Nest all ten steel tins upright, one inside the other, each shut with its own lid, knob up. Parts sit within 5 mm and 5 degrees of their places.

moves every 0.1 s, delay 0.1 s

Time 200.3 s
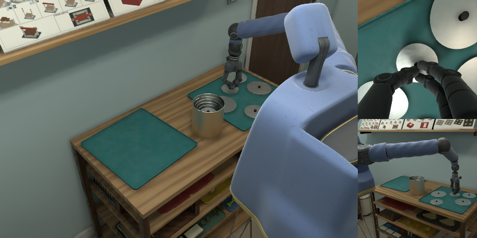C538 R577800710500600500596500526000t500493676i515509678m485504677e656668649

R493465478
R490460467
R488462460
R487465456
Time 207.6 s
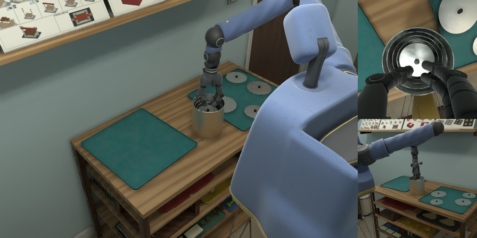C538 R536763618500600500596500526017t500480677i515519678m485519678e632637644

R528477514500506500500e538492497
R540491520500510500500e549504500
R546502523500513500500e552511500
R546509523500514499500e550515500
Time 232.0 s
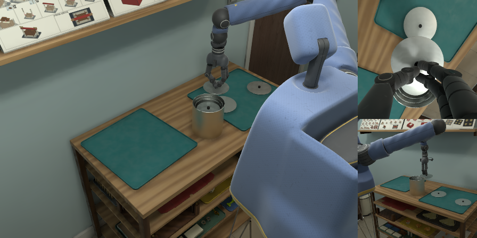C538 R546753642501600501592500460000t500494676i515510678m485505677e648635643

hold
hold
hold
R495499488500500501500
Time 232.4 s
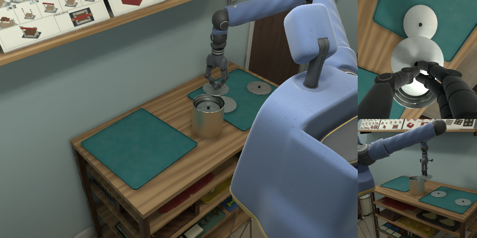C538 R545754641500600500592500460000t500494676i515510678m485505677e648635643

R491499477501500502500
R487499468503500503500
R485499462503500504500e489499500
R484499460503500504500
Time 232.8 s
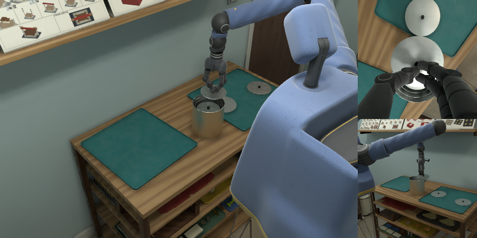C538 R541754632497600503592504460000t500494676i515510678m485505677e645635644

R485499463503500504500
R489504472
R494510482
R497517491
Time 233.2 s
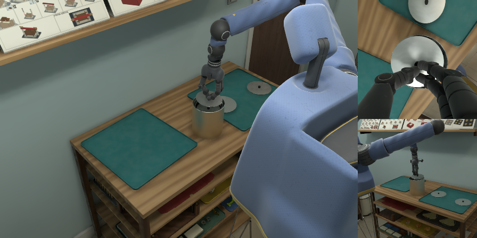C538 R535756619493600506591509460000t500494676i515510678m485505677e639635644

R499520496500500501500
R500516499e500511503
R501509498
R501503497500500500500
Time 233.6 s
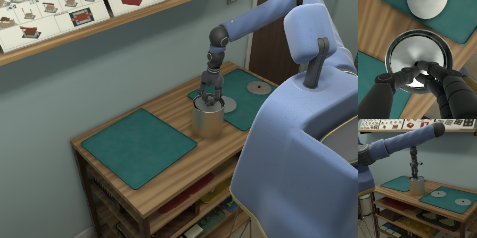C538 R535763618492600506591509460000t500494676i515510678m485505677e636639645

R501501497
R500501499498500498500
R500503499497500496500
R498503500496500495500
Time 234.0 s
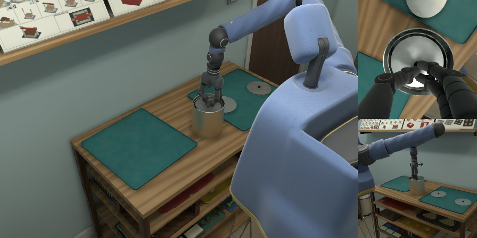C538 R535765618494600504591507460000t500494676i515509678m485505677e636640645

R497503500496500495500t500507497i500494498m500497499
R499501500t500505497i500495498m500498499
R500499500499500498500t500504498i500497499m500499500
Ri500496499m500499499
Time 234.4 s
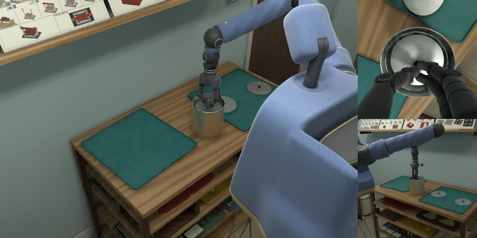C538 R535766618499600500591500460000t500494676i515509678m485506677e632641645

R500499499t500506497i500495498m500498498
R500499499501500500500m500497498
Rt500501498i500499498m500501499
Rt500493500i500505500m500507501
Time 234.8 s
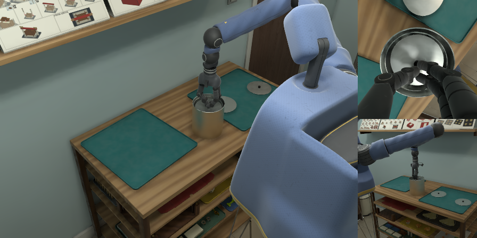C538 R535766618500600500592500460000t500494676i515509678m485506677e631641645

Rt500487501i500509501m500512502
Rt500487501i500509501
Rm500507501
R499498498t500497500i500503500
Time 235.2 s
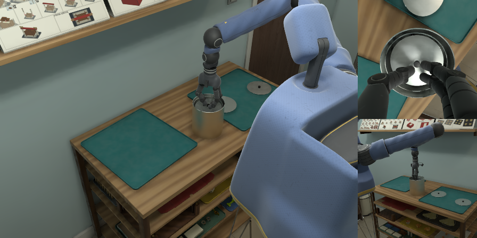C538 R535766618500600500591500460013t500482676i515517678m485517678e631641645

hold
R500498498
R500495498
R500491499
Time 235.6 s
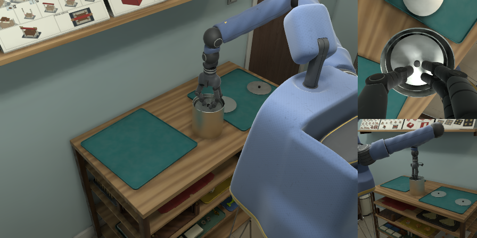C538 R535766618500600500591500460016t500480676i515518678m485519678e631641645

R501483500
R504477502
R513477513e522488497
R525483527e536493498
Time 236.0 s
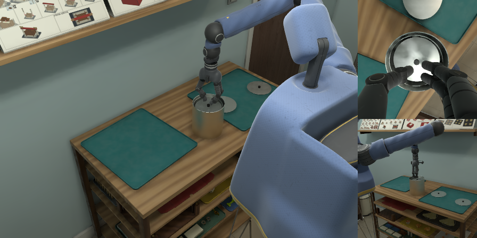C538 R536759619500600500592500460016t500480676i515518678m485519678e633637644

R536492539e548503500
R541502544e548509500
R542509546e546511499
R541512546
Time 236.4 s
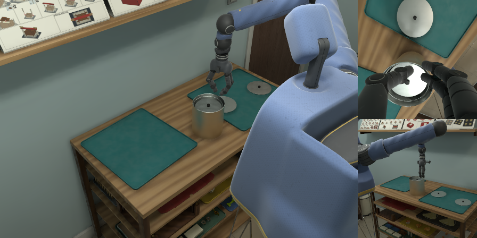C538 R551757636500600499592500460016t500480676i515518678m485519678e651637644

R542514546
R542515545e539516497
R541516545e535514496
R541516545e532515496
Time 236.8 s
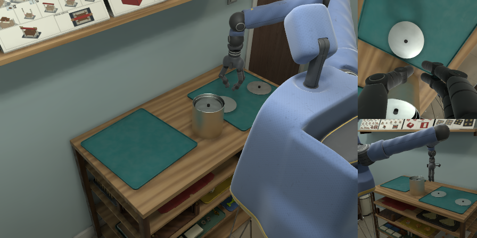C538 R570764656500600499592500460016t500480676i515518678m485519678e669643642

R541517545e529516496
R541518544e525515496
R541518544e522515496
R541518545e520513496
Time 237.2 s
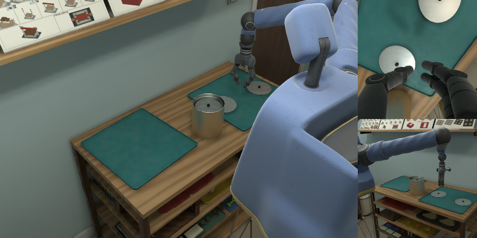C538 R587772675500600499592500460016t500480676i515518678m485519678e681649640

R541519545e516514497
R540520544e513514498
R540522544e507514500
R538522543e505517501
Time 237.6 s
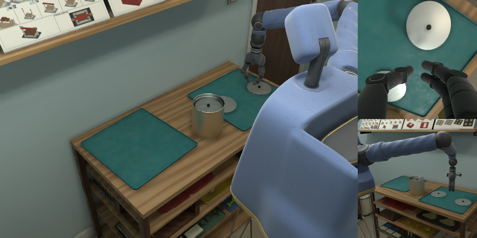C538 R605781694500600498592500460016t500480676i515518678m485519678e689654639

R535525539502500500500e505526502
R531527533e502527503
R521526521e497523504
R508520509e498521503
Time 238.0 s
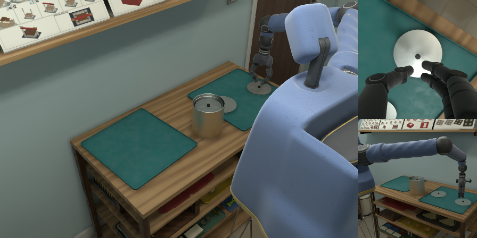C538 R620793710500600499592500460016t500480676i515518678m485519678e691662639

R500511501e499517502
hold
hold
hold
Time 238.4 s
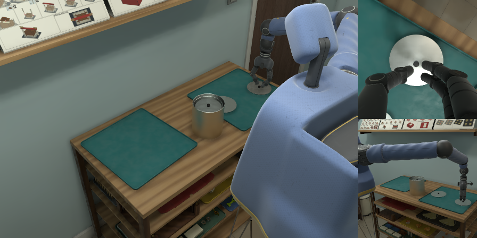C538 R621797712500600500592500460016t500480676i515518678m485519678e691668639

R499503498t500504500i500496500m500495500
R498508498i500495500m500494500
R498508498t500505500i500495500
R499505498t500504500i500495500m500494500
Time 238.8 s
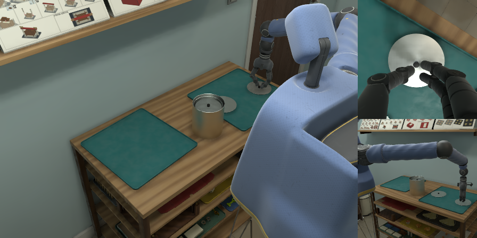C538 R621800711500600500592500460009t500483676i515515678m485515678e691669640

Rt500504500i500495500m500494500
Rt500504500i500495500m500494500
Rt500504501i500495500
Rt500504501
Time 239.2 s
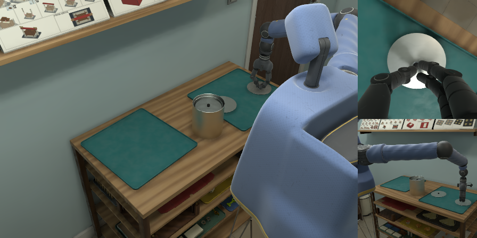C538 R621801711500600500592500460000t500488676i515510678m485509679e690669640

Rt500503499i500497499m500497499
Rt500505497i500495498m500496498
Rt500504498
Rt500507497i500493498m500493498
R499497498i500493497m500493498
R498491497t500508497i500492497m500493498
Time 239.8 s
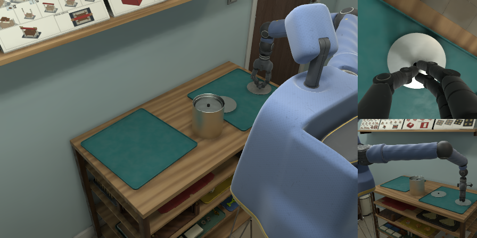C538 R621801711500600500592500460000t500491676i515507678m485504677e690669640

R495482495t500509496
R485474486i500491496m500493497
R474470476t500510495
R467469469t500511495i500490496m500492497e492488502
